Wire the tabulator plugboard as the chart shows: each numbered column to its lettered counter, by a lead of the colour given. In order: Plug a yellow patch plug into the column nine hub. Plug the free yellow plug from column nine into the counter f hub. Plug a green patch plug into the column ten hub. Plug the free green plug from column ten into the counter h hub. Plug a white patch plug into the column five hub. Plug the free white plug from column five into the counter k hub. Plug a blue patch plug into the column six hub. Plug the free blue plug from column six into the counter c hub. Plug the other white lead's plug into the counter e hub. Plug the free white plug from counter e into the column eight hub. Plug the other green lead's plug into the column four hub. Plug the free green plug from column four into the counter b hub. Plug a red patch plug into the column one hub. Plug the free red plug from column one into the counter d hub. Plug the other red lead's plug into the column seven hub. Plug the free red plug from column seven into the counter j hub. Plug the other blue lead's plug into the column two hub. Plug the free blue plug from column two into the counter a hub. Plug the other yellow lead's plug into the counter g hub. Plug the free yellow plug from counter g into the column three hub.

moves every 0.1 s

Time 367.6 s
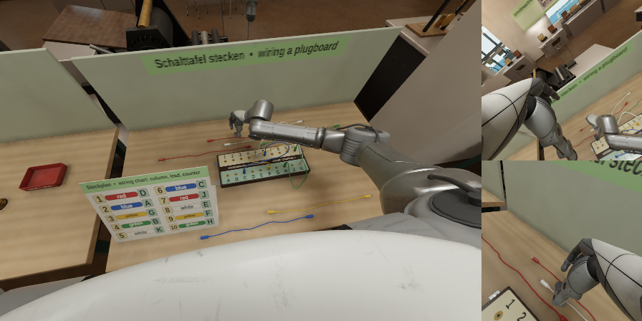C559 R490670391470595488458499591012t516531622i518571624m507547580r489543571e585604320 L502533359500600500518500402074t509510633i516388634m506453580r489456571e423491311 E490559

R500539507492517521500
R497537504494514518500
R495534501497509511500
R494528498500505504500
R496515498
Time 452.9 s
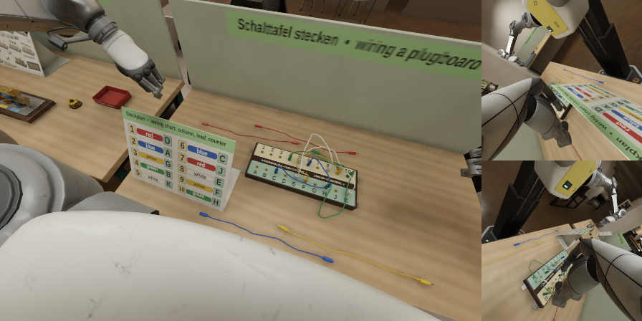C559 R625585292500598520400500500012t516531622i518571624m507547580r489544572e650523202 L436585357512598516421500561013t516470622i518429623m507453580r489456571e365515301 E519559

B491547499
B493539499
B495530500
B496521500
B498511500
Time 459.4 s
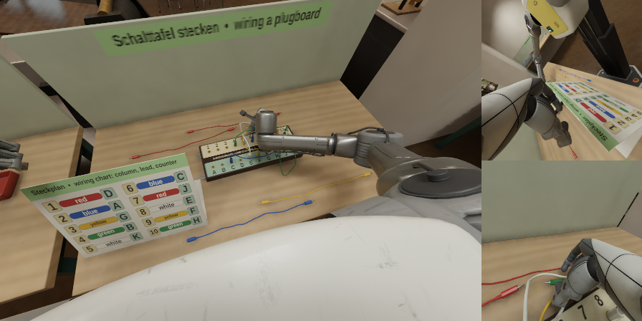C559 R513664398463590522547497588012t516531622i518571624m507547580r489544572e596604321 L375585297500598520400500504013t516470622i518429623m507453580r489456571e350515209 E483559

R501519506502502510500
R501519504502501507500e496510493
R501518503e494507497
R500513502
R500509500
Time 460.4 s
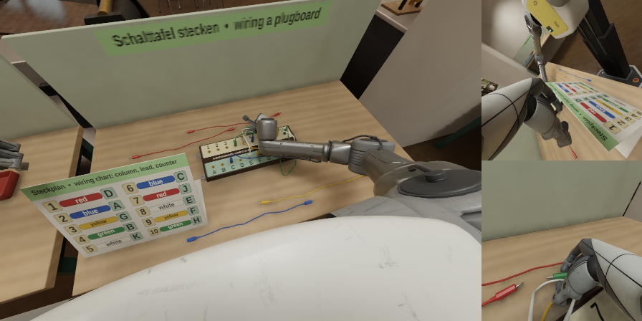C559 R513672400457587524549500587008t517533622i518568623m507547580r489544571e593609318 L375585297500598520400500504013t516470622i518429623m507453580r489456571e350515209 E483559

Rt501504500i501495500
Rt501504500i500501500
Ri499502500
Rt500504500
R502501499501500501500t501504500
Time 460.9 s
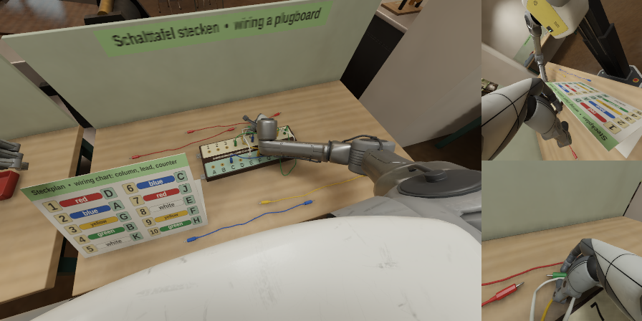C559 R512673400457587524549500587005t517536622i518567623m507547580r489544571e594609318 L375585297500598520400500504013t516470622i518429623m507453580r489456571e350515209 E483559

Rt501504500
Rt501504500
Rt501504500
Rt500499500
Rt500504499i501495499m500500499r500500499
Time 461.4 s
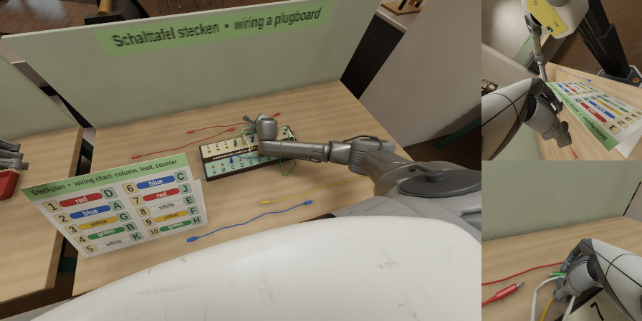C559 R513672400457587524549500587003t518538622i518568623m507547580r489544571e594609318 L375585297500598520400500504013t516470622i518429623m507453580r489456571e350515209 E483559

Rt501510497i502490496m500500496r500500497
Rt501514495i502487494r500500497
Rt501513496i502488495m500500496r500500497
R502501499t501512496m500500497r500500497
Rt501512496i502489496m500500497r500500497
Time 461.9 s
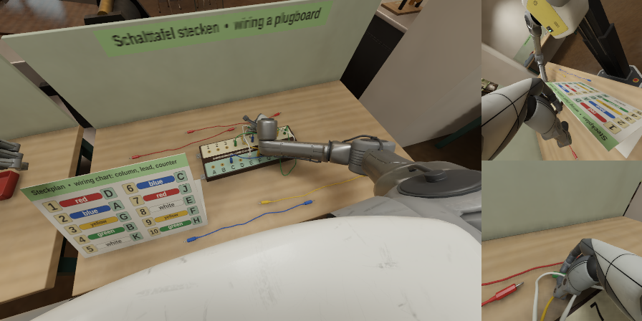C559 R513673400457587524549500587000t518541622i519564622m507547575r489544567e594609318 L375585297500598520400500504013t516470622i518429623m507453580r489456571e350515209 E483559

Rt501512495i502488495m500500497r500500497
Rt501512495m500500497r500501497
Rt501512495m500500497r500501497
Rt501513495m500500497r500501497
Rt501513495m500500497
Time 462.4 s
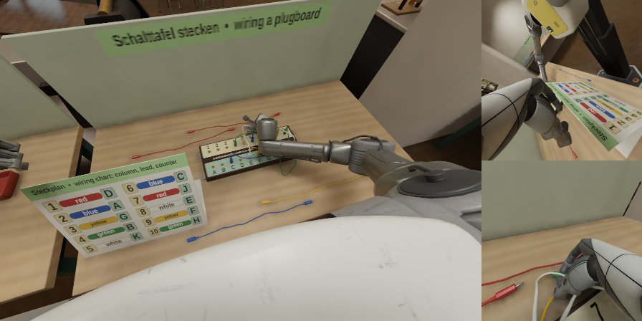C559 R513673400457587524549500587000t518541622i519564623m507547570r489545562e594609318 L375585297500598520400500504013t516470622i518429623m507453580r489456571e350515209 E483559

R502497499t501513495m500501498r500501498
R501488500t501512495m500501498
R499475502t501513495m500501499r500501499
R497464503500499500500t501511496i502490496e505483513
R494455506498494496500t500507498i501494498e505471522
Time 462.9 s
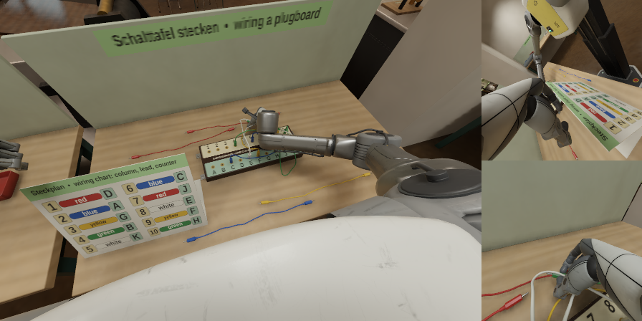C559 R511661401457587523548500588000t518542622i519564623m507548568r489546560e595605320 L375585297500598520400500504013t516470622i518429623m507453580r489456571e350515209 E483559

R492447510496487491500t500506498e503459531
R489440512495481487500t501508497i501492497e499448537
R486438513494478484500t501509496i502491496e494443538
R485439510495476482500t501510496i502489496e488443535
R483444504497475481500t501512495i502488494e484447530
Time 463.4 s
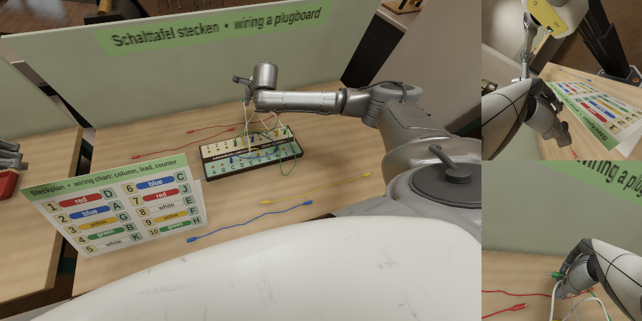C559 R505631406478597504513499599000t518541622i519564623m507548568r489546560e594580337 L375585297500598520400500504013t516470622i518429623m507453580r489456571e350515209 E483559

R481452496499475480500t501514495i502487494
R479459490500475480500t501515494
R476464486502474480500t502517493
R472469480504474481500t503520492
R470473473505475481500t503520492
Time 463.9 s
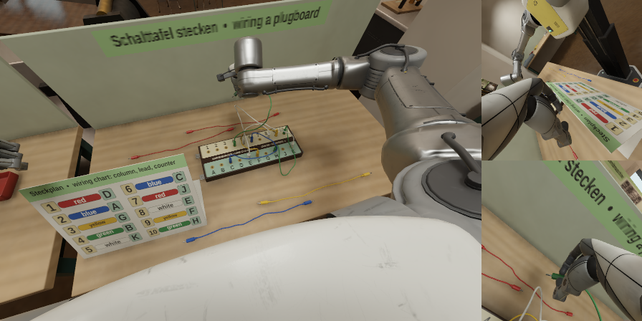C559 R495616398512599507465497594000t518540623i519561623m507548568r489546560e586563345 L375585296500598520400499504013t516470622i518429623m507453580r489456571e349515208 E483559

R471483464506476480500t502517493e475481512
R475497459508475482500t502514494i502490495e476490509
R480502458510475483500t501515494i502489495e478495507
R483504457512475485500t501515494
R485506457513475486500t501515494
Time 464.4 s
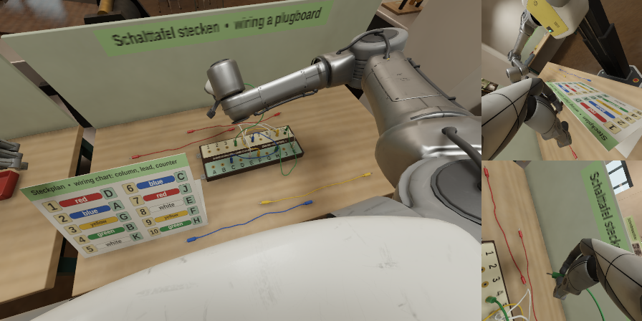C559 R484614378533587537426499568000t518541623i519562623m507548568r489546560e575557350 L375585297500598520400500504013t516470622i518429623m507453580r489456571e350515209 E483559

R487508457515475488500t501515494i502488494
R490510458516475489500t501515494
R495513458517475490500t501515494e492510500
R499516457517475492500t501514494e495514498
R503523458517475494500t501514494e499521495
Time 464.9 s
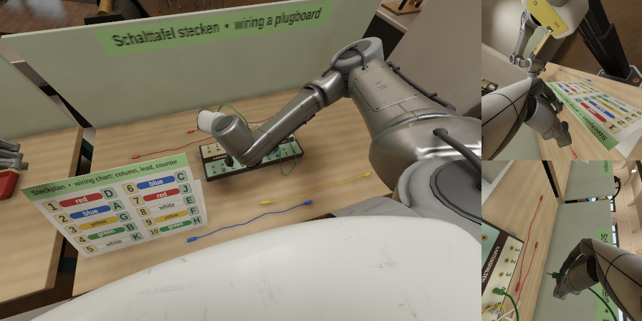C559 R480620357521563575404500527000t518541623i519562623m507548568r489546560e570563351 L375585297501598520400500504013t516470622i518429623m507453580r489456571e350515209 E483559

R505531460518476496500t501514494e502527493
R505537465514482498500t501514494e501531492
R504543473506491499500t501514494e496534490
R502542483t501515494e494531490
R501536492500500500500t501515494e496524492
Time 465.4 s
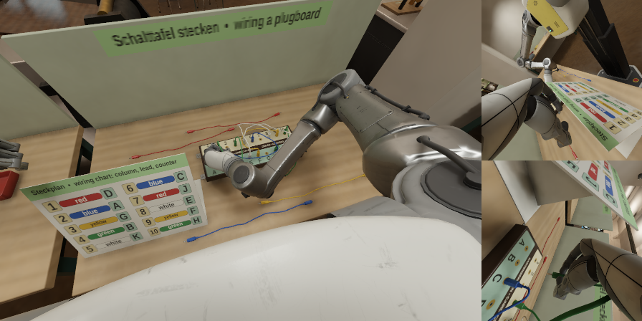C559 R480639344505550587400500506000t518541623i519562623m507548568r489546560e568579346 L375585297500598520400500504013t516470622i518429623m507453580r489456571e350515209 E483559

R501524497t501514494e498514495
R502511498t501513494i502489495
Rt501509496i501493497
Rt501507497i501495498
Rt501507497
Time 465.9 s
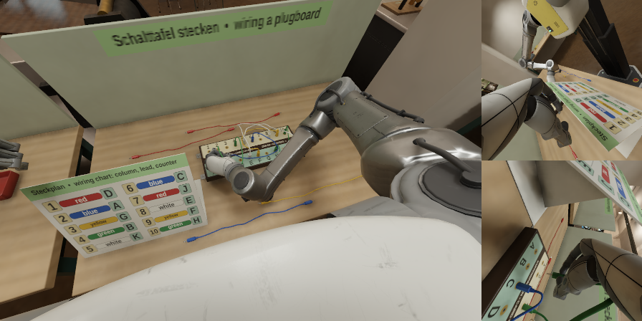C559 R480644343505550587400500506000t518541623i519563623m507548568r489546560e568583344 L375585297500598520400500504013t516470622i518429623m507453580r489456571e350515209 E483559

Rt500507497
R501506500499500502500t500507497
R501513500499500504500
R502516500499500505500
R502515500499500504500
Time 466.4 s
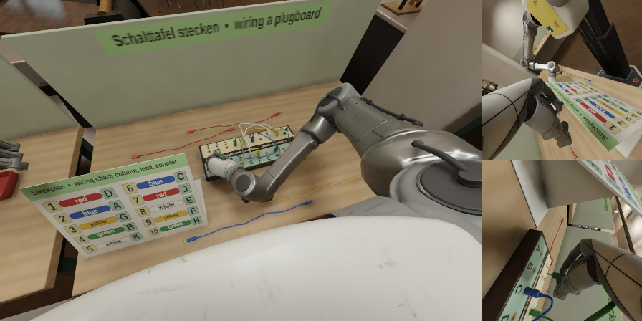C559 R480650343503551586400495506000t518541623i519563623m507548568r489546560e569587343 L375585297500598520400500504013t516470622i518429623m507453580r489456571e350515209 E483559

R502514500500500503500e500506497
R501513499
R501510499500500501500
R501507499
R501506500
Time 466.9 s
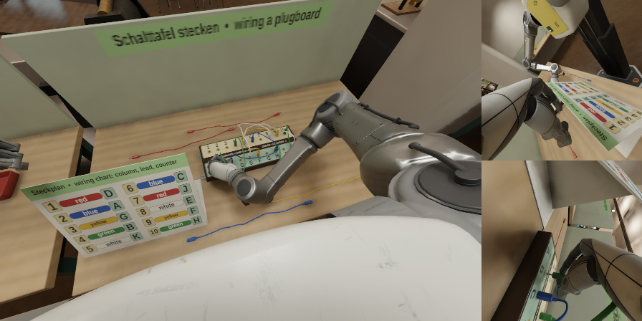C559 R480656344502551586400493506000t518541623i519563623m507548568r489546560e570590341 L375585297501598520400500504013t516470622i518429623m507453580r489456571e350515209 E483559

R501505499
R501503499
R501503499t500507497i501493497
R501503500t501509497i502492496
Rt501510496i502491495
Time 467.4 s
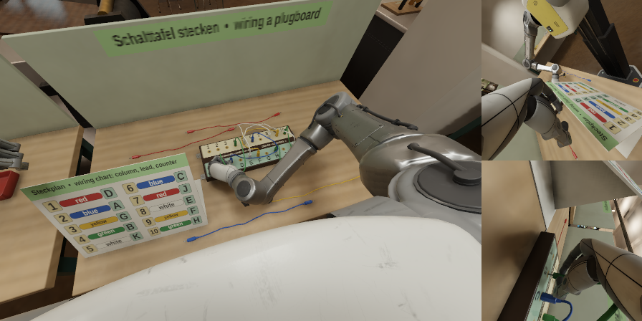C559 R480657344501551586400493506000t518541623i519563623m507548568r489546560e569591340 L375585297500598520400500504013t516470622i518429623m507453580r489456571e350515209 E483559

Rt500509497i501492496
Rt501510496i501491496
Rt501513495i502489495
R501501500t502519491i504483490r500500501
R501502500t502522489i504480488
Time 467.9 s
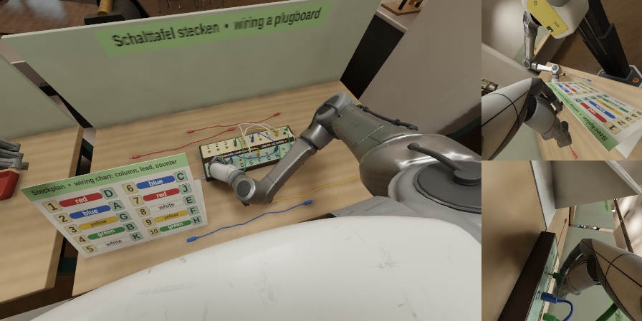C559 R480658344502551586400493506000t518541623i519563623m507548568r489546561e569591340 L375585297500598520400500504013t516470622i518429623m507453580r489456571e350515209 E483559

R501504499t502523489
R501506499t502523490r500500499
R500507500t502523490
R500508500t502523490i504479488
R501509500t503523489i504480488
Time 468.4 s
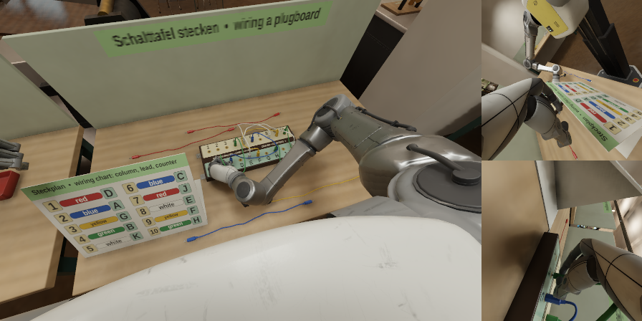C559 R480660344501551586400493506000t518540623i519562623m507548568r489546560e569593340 L375585297500598520400500504013t516470622i518429623m507453580r489456571e350515210 E483559

R501509500t503523489
Rt503524489
Rt503524489i504481489
R501503500t503524489
R501501501t503524489e498497502
R501500501t503524489
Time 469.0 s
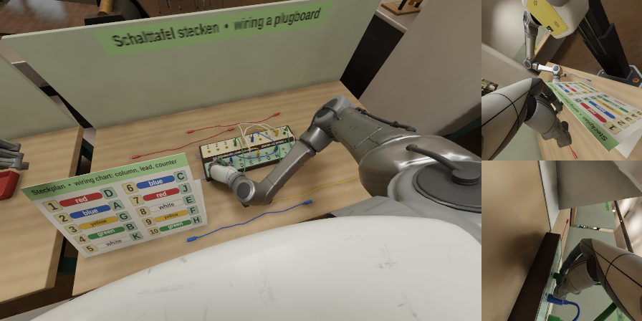C559 R480660344501551586400493506000t518541623i519562623m507548568r489546560e569593340 L375585297500598520400500504013t516470622i518429623m507453580r489456571e350515210 E483559

Rt503523489
Rt503524489
Rt503523489
R501499499t503523489
Rt503523489
Rt503523488
